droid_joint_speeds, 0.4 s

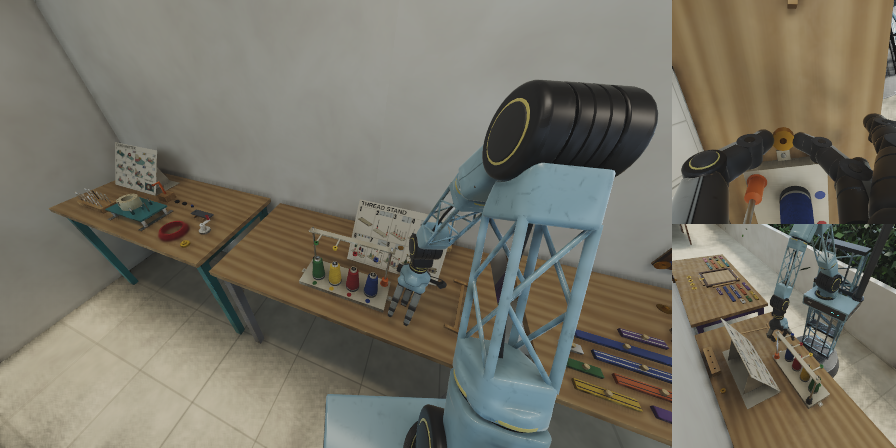R joints 12 26 6 131 -7 23 -150, 533 -58 47, 0 0 -100, -86 50 0, 21, tips 0 -24 175, 30 100 174, 0 20 177, -30 99 174. Torso joints 487. Base. Camera 26 205 827, 77 3 -64, 3 -100 0

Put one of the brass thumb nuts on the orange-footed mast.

[0.25, -0.45, 0.27, -0.10, 0.10, 0.57, -0.41, 0.96, 0.000, 0.000, 0.000, 0.000, -0.002, 0.002, 0.000, 0.000, 0.000, 0.000, -0.009, 0.005, 0.000, 0.000, 0.000, 0.000]
